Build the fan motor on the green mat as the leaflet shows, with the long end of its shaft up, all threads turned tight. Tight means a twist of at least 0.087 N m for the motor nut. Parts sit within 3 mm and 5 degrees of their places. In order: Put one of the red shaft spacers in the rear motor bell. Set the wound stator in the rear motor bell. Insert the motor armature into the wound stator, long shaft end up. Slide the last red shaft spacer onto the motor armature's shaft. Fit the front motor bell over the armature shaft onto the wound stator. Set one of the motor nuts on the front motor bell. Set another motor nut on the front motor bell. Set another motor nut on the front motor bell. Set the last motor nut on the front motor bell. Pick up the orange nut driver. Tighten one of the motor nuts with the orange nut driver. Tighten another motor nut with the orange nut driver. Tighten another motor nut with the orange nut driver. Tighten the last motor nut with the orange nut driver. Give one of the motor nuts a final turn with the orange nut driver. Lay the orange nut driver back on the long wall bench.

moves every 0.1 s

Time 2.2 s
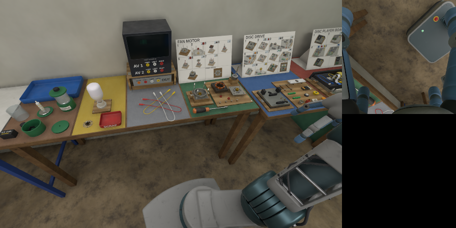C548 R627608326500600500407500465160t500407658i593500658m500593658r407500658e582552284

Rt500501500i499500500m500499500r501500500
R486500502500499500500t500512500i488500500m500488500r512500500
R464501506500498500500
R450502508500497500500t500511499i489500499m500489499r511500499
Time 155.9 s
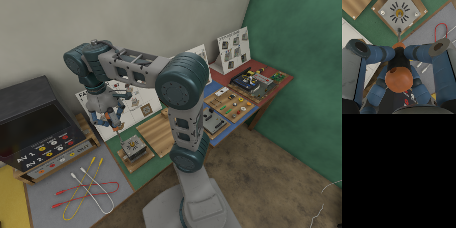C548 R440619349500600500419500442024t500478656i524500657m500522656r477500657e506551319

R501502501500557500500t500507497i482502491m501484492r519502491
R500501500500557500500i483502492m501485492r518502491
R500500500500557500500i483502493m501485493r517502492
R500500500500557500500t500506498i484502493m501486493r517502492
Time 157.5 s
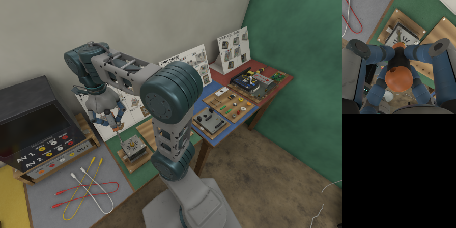C548 R440620349500600500592500538025t500478657i524500657m500522657r476500657e499550309

R500500500500557500500i485502493m501487494r516502493
R500500500500554500500i485502493m501487494r516502493
R500500500500541500500i485502493m501487494r516502493
R500500500500527500500i485502493m501487494r516502493
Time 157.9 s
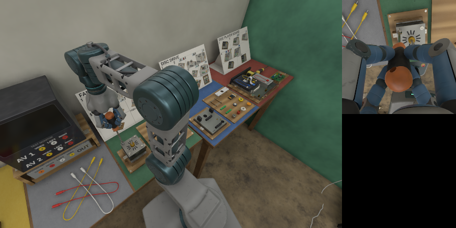C548 R440620349500600500596500471025t500478657i524500657m500522657r476500657e497550306

R501500500501520499500i485502493m501487494r516502493
R500500500501518499500i485502493m501487493r516502492
R500500500500518500500i485502493m501487494r516502493
R500500500500517500500t500505498i488501495m501489495r513501494e486500484
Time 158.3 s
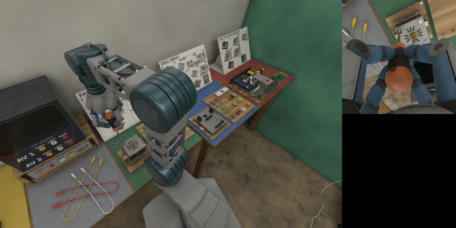C548 R440620350500600500584500446025t500478657i524500657m500522657r476500657e495550304

R500500500500512500500t500502499i495501498m500496498r505501498e484500481
R499500498t500499500i501500500m500501500r499500500
Rt500497500i503500500m500503500r497500500
R501500501500500500500t500495500i505500500m500505500r495500500
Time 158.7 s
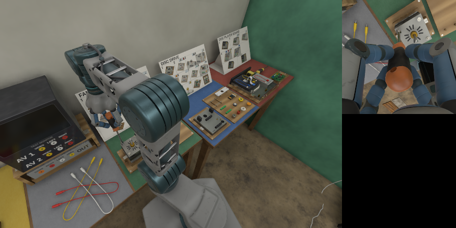C548 R440620349500600500580500440029t500476657i526500657m500524657r474500657e491550299

Rt500493500i506500500m500507500r494500500
Ri503500500r496500500
hold
hold
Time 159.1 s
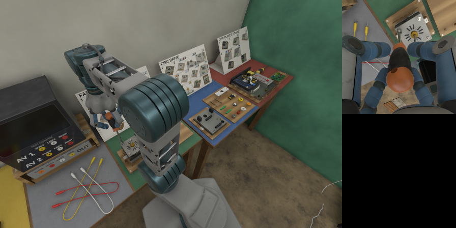C548 R440620349500600500580500440042t500470657i530500657m500530657r470500657e491550299

hold
R500500500500477500500
R501500500500453500500
R501500501500444500500
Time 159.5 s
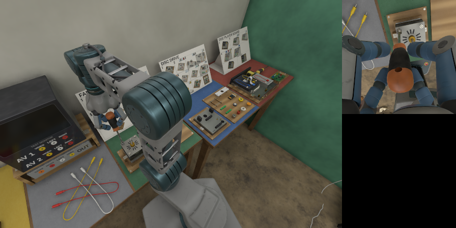C548 R440620349500600500598500479042t500469657i530500657m500531657r470500657e493550300

R500500501500444500500
R500499500500443500500
R500499500500443500500
R500500500500444500500
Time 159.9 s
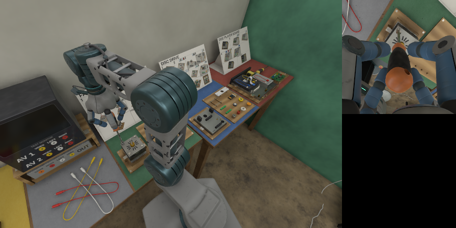C548 R440619349500600501581500559042t500469657i530500657m500531657r470500657e496550304

R500500500499444500500
R500500500499443500500
R501500500500443500500
R500500500500444500500
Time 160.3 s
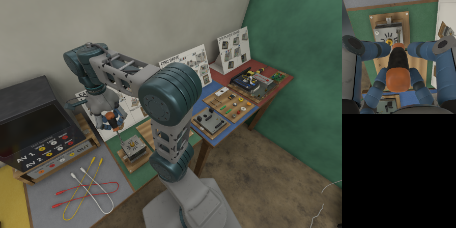C548 R440620349500600501510499599042t500469657i530500657m500531657r470500657e499550308

R500500500499444500500
R500500501499443500500
R501500501500443500500
R500499500500444500500
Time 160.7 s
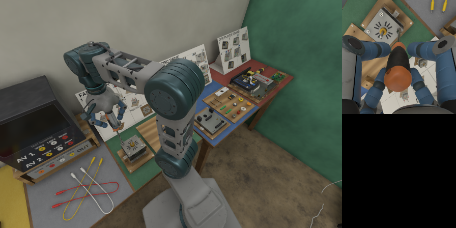C548 R440619349500600500433500574042t500469657i530500657m500531657r470500657e501550312

R500499500500444500500
R500500500500444500500
R500500500500443500500
R500500500500443500500
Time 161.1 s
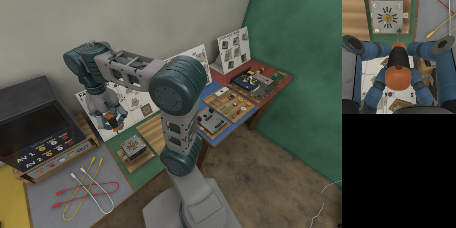C548 R440619349500600500400500499042t500469657i530500657m500531657r470500657e503550315

R500500500500444500500
R500500500500444500500
R500500500500443500500
R500500500500443500500
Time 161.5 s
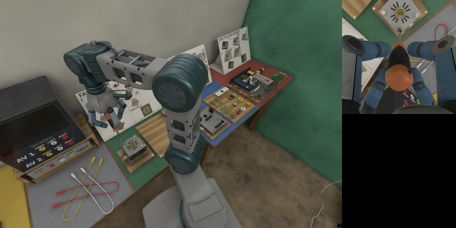C548 R440619349500600500434500425042t500469657i530500657m500531657r470500657e504550317

R500500500500444500500
R500500500500444500500
R500499500500444500500t500504500i497500500m500496500r503500500
R501499500500443500500t500501500i496500499m500497499r504500499
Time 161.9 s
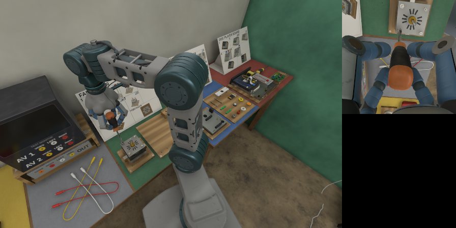C548 R440619349500600500511500401039t500471657i529500657m500529657r471500657e505551319

R501500500500447500500t500503500i496500500m500497500r504500500
R500500500500466500500t500504500i496500500m500496500r504500500
R500500500500487500500t500504501m500497501r504500501
Rt500504501i496500501m500497501r504500501
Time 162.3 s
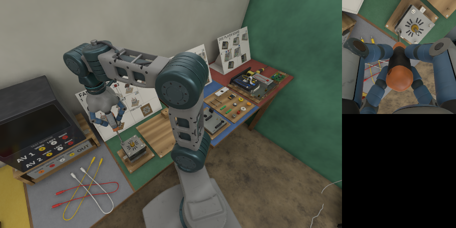C548 R440619349500600500550500413032t500475657i525500657m500526657r475500658e506551320

Rt500504500i496500500m500496500r505500500
Rt500505500i501500500m500495500r500500499
Rt500506500m500495500
Rt500502499i494500498m500496499r506500498
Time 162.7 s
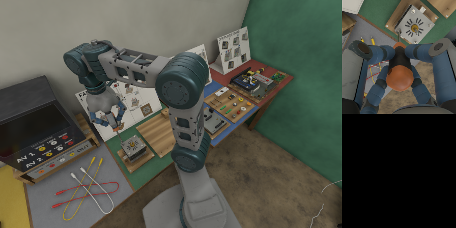C548 R440619349500600500550500413026t500479658i526500658m500524658r475500657e506551320

Rt500505497i488500496m500491496r513500496
R500501500500512500500t500509495i483500493m500484492r518500493
R500500500500535500500t500510495i484500493m500484492
R500500500500551500500
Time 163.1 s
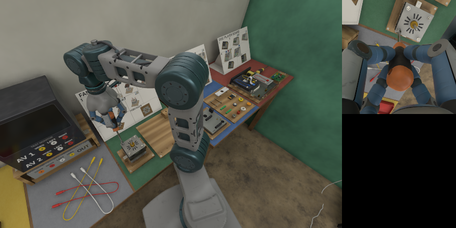C548 R440619349500600500519500402024t500479657i523500657m500522658r477500658e505551320

R500500500500556500500
R500500500500557500500t500509496
R500500500500557500500
R499500500500556500500
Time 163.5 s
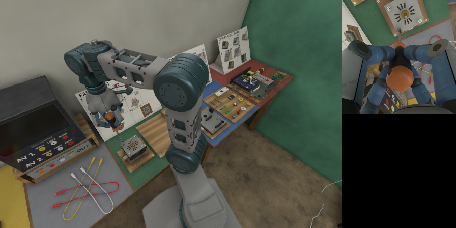C548 R440619349500600500439500420024t500479657i523500657m500522658r477500658e505550318

R500500500500556500500
R500500500500557499500
R500500500500557499500
R500500500500557500500
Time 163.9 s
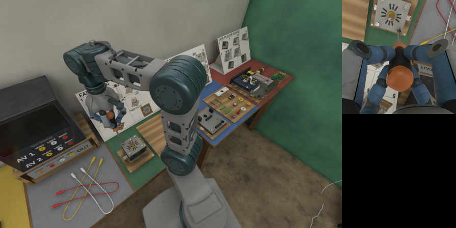C548 R440619349500600500400500492024t500479657i523500657m500522658r477500658e503550315

R500500500500557500500e499500496
R500500500500556500500
R500500500500556500500
R500500500500557500500m499485492
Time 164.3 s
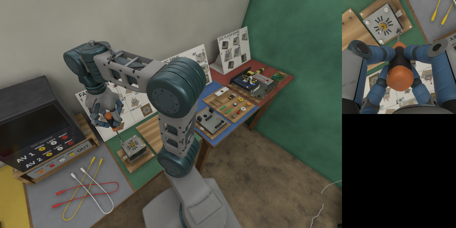C548 R440619349500600500427500569024t500479657i523500657m500522658r477500658e502550313

R500500500500557500500m499485492
R500500500500557500500m499485492
R500500500500556500500m499485492
R500500500500556500500m499485492
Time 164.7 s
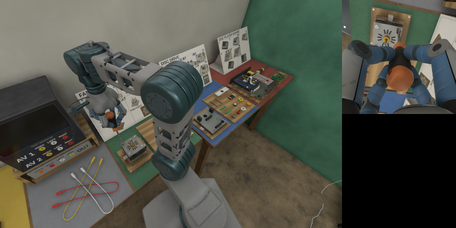C548 R440619349500600500502500600024t500479657i523500657m500523657r477500658e500550310

R500500500500557500500m498485492
R500500500500557500500m498485492
R500500500500556500500t500508496m498485493
R500500500501556500500m498485493
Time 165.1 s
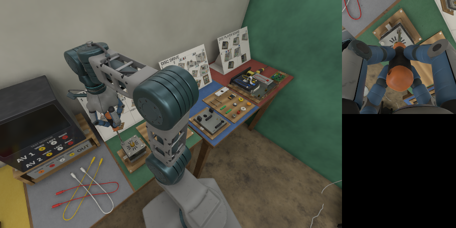C548 R440619349500600500576500565024t500479657i523500657m500523657r477500658e497550306

R500500500501557500500m498485493
R500500500500557500500m498485493
R500500500500557500500m498485493r515501493
R500500500500556500500m498485493r515501493
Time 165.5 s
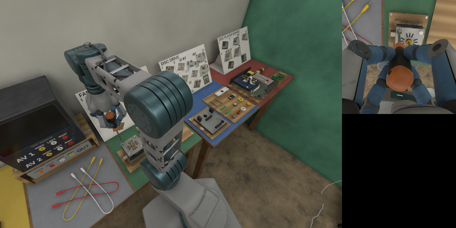C548 R440619349500600500599500487024t500479657i523500657m500523657r477500657e493550301

R500500500500556499500i484501493m498485493r515501493e494500494
R500500500500544499500t500504498i492500497m499492497r508500497
R500500500500523500500t500499500i501500500m500499500r500500501
Rt500498500i502500500m500502500r498500500
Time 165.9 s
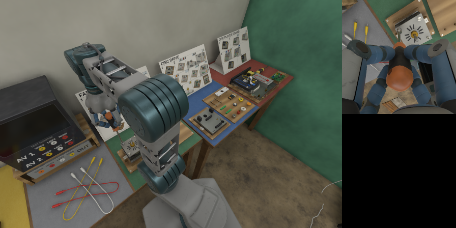C548 R440619349500600500580500440027t500478657i524500658m500524658r476500658e491550299

Rt500496500i504500500m500504500r496500500
Rt500492500i507500500m500507499r493500499
Ri507500500m500507500r493500499
Ri503500500m500504500r496500500
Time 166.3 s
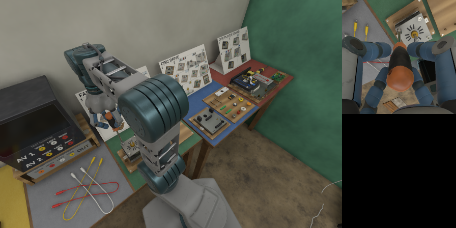C548 R440619349500600500580500440041t500470657i531500658m500530657r470500657e491550299

hold
R500500500500488500500
R501500500500466500500
R501500500500449500500
